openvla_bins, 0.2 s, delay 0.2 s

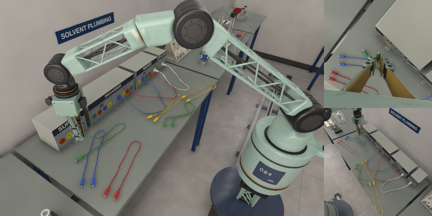R -375 120 960, -5 76 65, -7 -65 76, 12. Camera 1651, 5 -76 -65

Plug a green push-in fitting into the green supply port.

132 123 134 125 162 156 0
